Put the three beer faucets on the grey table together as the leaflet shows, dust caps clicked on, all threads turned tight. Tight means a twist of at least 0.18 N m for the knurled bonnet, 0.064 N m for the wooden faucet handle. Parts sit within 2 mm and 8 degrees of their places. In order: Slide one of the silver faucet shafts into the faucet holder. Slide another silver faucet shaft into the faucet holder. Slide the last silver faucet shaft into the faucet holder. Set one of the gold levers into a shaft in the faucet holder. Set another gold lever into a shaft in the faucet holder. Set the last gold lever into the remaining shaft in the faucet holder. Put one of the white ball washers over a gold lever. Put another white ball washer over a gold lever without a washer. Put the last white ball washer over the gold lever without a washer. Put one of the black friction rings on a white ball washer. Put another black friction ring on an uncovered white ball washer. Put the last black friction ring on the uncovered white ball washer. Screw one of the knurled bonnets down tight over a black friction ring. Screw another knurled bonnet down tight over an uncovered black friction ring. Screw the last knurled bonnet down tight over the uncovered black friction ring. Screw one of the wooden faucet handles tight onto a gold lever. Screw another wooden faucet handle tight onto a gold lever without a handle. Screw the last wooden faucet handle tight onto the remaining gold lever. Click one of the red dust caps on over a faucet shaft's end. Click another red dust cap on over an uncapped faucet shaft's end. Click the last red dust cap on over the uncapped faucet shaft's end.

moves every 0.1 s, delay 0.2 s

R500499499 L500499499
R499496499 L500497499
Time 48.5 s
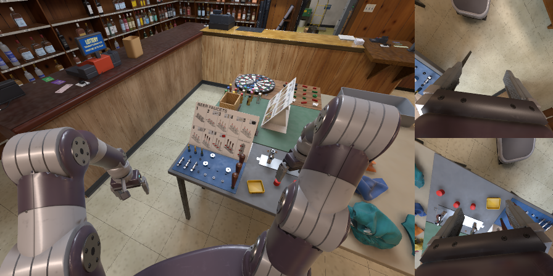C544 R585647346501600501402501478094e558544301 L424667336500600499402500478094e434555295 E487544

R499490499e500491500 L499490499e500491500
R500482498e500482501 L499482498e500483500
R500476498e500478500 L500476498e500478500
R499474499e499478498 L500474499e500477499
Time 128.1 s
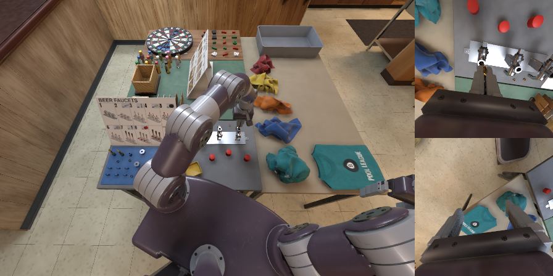C560 R639642273501600500410501543094e590539253 L544693379500600500400500502008e513587338 E525560

L498504499
hold
hold
hold
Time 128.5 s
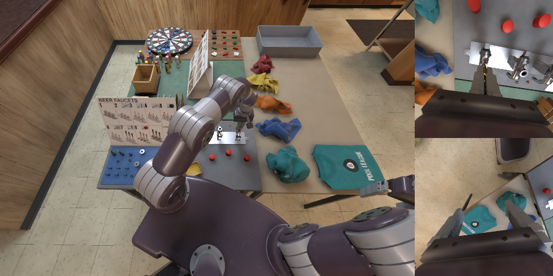C560 R639642273501600500410501543094e590538253 L545697379500600500400500502008e515591339 E525560

L499500500499500500500
L499501500
L499503500
L499503499
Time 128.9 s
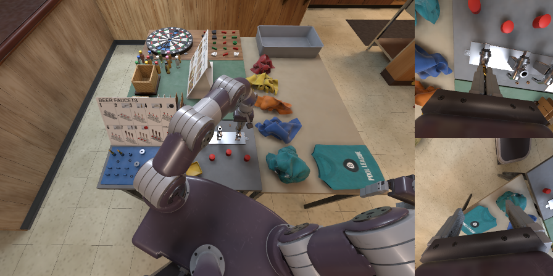C560 R639642273501600500410501543094e590538253 L545697379500600499400500502008e514591339 E525560

L498503499
L498503499
L498504499
L499504499
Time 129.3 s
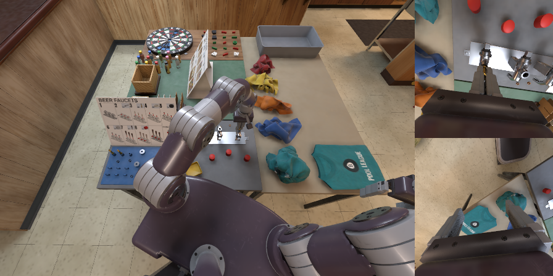C560 R639642273501600500410501543094e590538253 L545699379500600500400500502008e515593339 E525560

L499504499
L498504499
L498503499
L499502499
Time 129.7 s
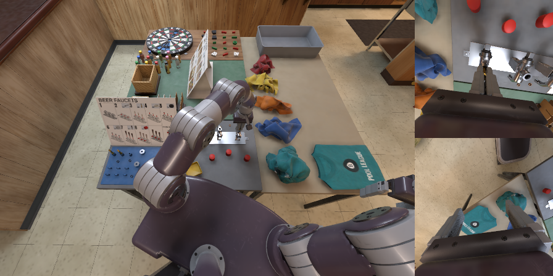C560 R639642273501600500410501543094e590538253 L545701379500600499400500502008e515594340 E525560

L499501499
L498502499
hold
L499499499
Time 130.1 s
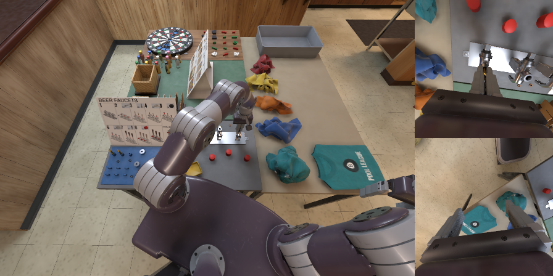C560 R639642273501600500410501543094e590539253 L545702380500600500400500502008e515596340 E525560

hold
hold
hold
hold
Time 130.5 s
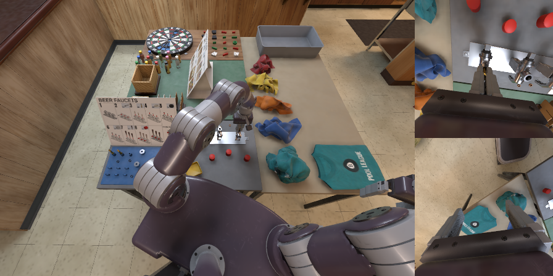C560 R639642273501600500410501543094e590539253 L545702379500600499400500502008e515595340 E525560

hold
L498499499500500500520
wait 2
L499499499
hold
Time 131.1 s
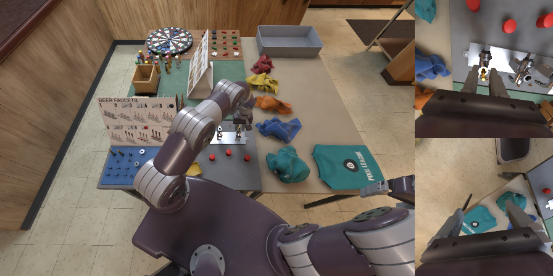C560 R639642273501600500410501543094e590538253 L545702379500600500400500502028e515595340 E525560

hold
L499487497
L496476495500500500507
L483475492
L468479491
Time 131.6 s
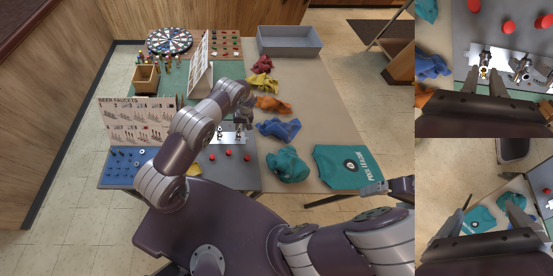C560 R639642273501600500410501543094e590539253 L545698379500600500400500502028e515593339 E525560

L452487491
L440495491
L437499490
L436499490
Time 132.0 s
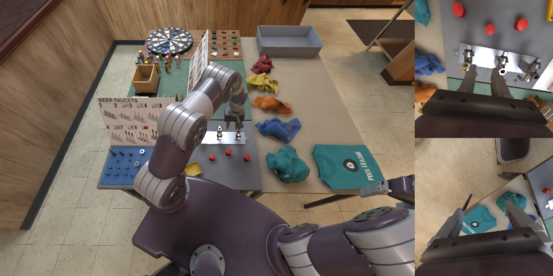C560 R638642273501600500410501543094e590538254 L529691375500600500400500502035e507580338 E525560

L436499490
L435499490
L436499490500500501500
L436500490
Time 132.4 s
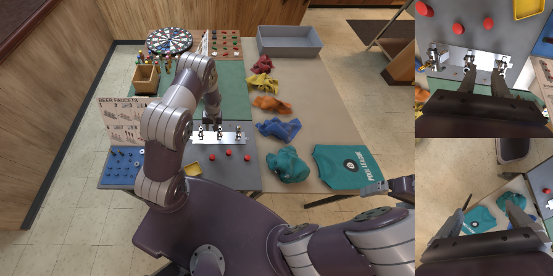C560 R639642273501600500410501543094e590539253 L502691371501600500400501502035e493573339 E525560

L436500490
L436499490
L436500490
L436501489
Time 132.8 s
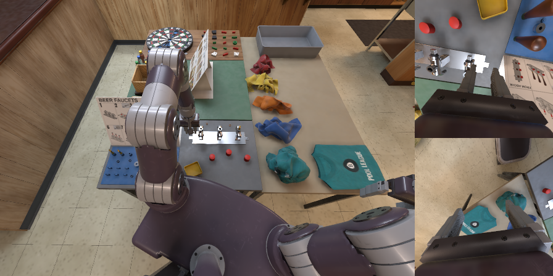C560 R639642273501600500410501543094e590539253 L476691367501600500400501502035e475569340 E525560

L437502489
L436503489
L437506490
L437509490500500502500
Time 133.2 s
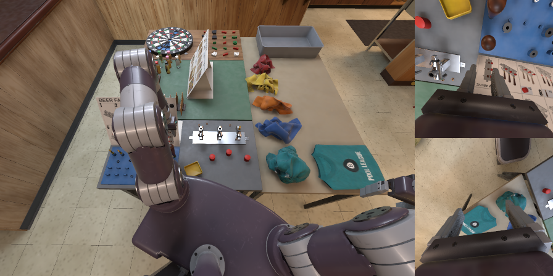C560 R639642273501600500410501543094e590539254 L449691363502600500400502502035e457569338 E525560

L437511489
L438513489
L438514490
L438515489
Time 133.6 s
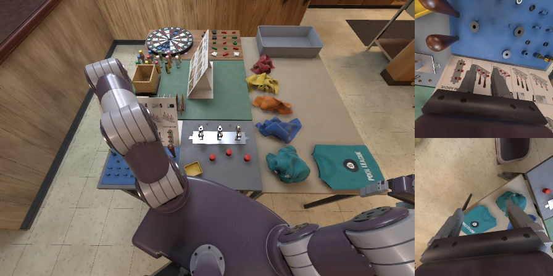C560 R639642273501600500410501543094e591539254 L422696359502600500400502502035e439574335 E525560

L439515489
L442515490
L448513491
L457510492
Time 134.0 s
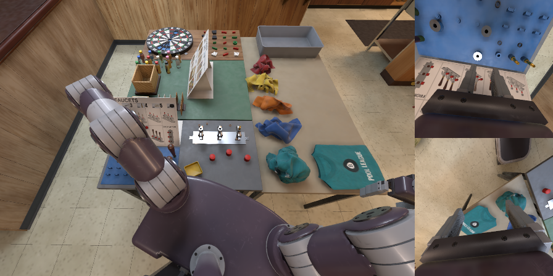C560 R639642273501600500410501543094e591539254 L396702356502600500400502502035e423584331 E525560

L467508493
L475506495
L484503497
L492501498
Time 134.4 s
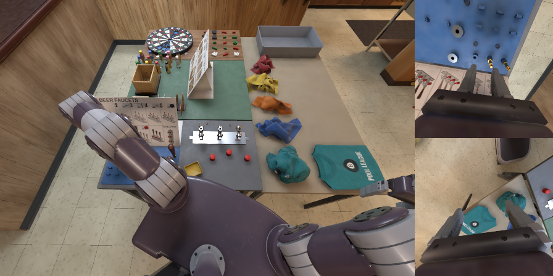C560 R639642273501600500410501543094e591539254 L380707353502600500400502502035e413594327 E525560

hold
hold
hold
hold
hold
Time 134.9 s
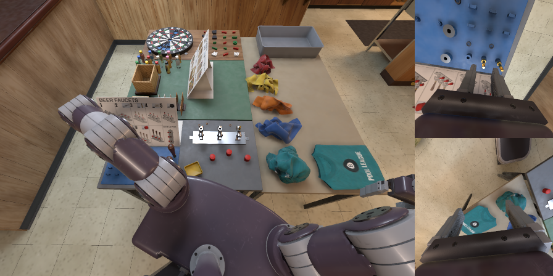C560 R639642273501600500410501543094e591539254 L376708352501600500400501502035e411597326 E525560

L502499499
hold
hold
hold
hold
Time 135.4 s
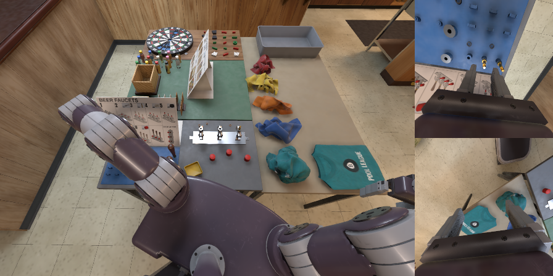C560 R639642273501600500410501543094e591539254 L377708352501600500400501502035e411596326 E525560

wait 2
L501508499500499500489
L500518499
L500522500500500501500
L500521500
L500516499
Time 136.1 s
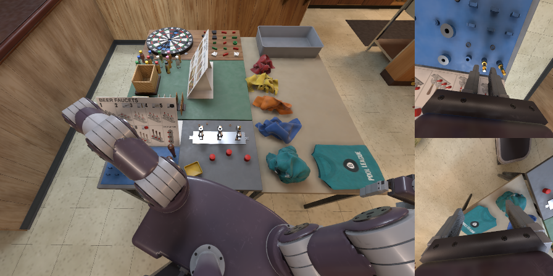C560 R639642273501600500410501543094e591539254 L376713352501600500400501501024e410600326 E525560

L500509499
hold
L501500499
hold
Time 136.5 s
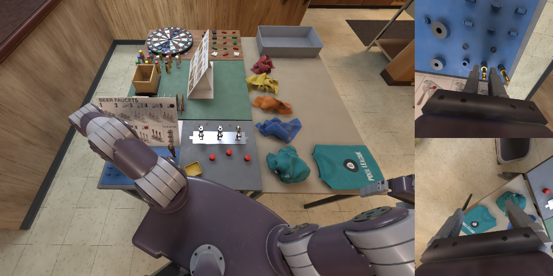C560 R639642273501600500410501543094e591539254 L376720352500600500400500502024e410607327 E525560

L500499499500500500483
hold
hold
hold
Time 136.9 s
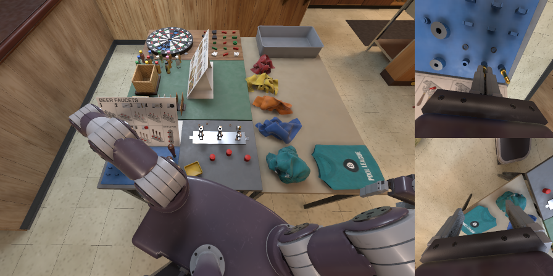C560 R639642273501600500410501543094e591539254 L376720352500600500400500502008e410607327 E525560

L501499500500500500497
L501499500500500500505
hold
hold
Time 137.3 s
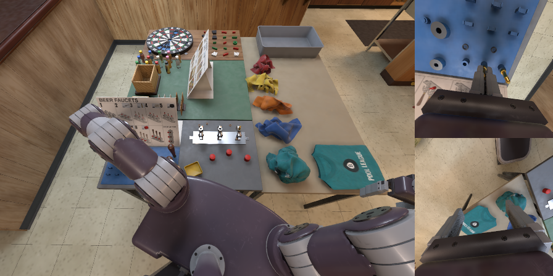C560 R639642273501600500410501543094e591539254 L376720353500600500400500502008e410607327 E525560

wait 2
L501487499
L504476500
L518472502
L533472504
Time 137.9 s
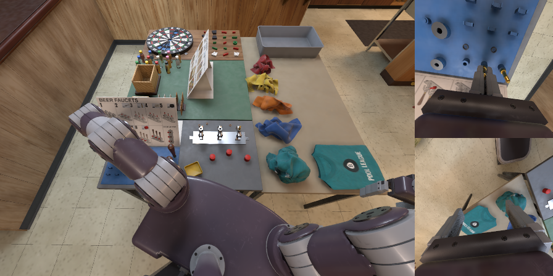C560 R639642273501600500410501543094e591539254 L377718353500600500400500502008e411605327 E525560

L546471507
L555471508
L558471509500500499500
L558471509
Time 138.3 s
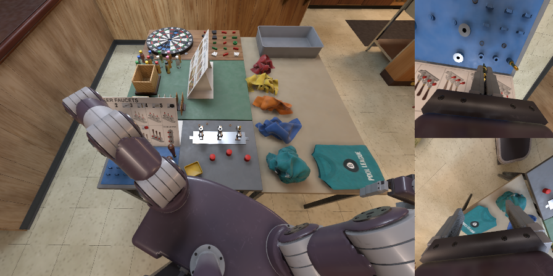C560 R639642273501600500410501543094e591539254 L389706355499600500400499502008e418590329 E525560

L558471509
L558472508
L560474509
L561477509
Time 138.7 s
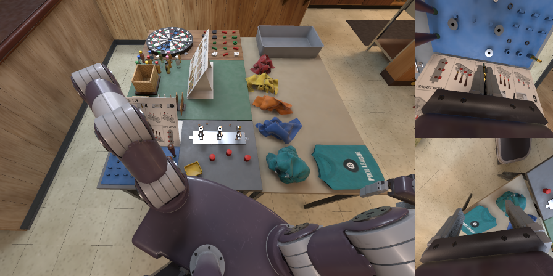C560 R639642273501600500410501543094e591539254 L413693359498600500400498501008e433574332 E525560

L562482510
L562488510500501498500
L564494511
L564500512
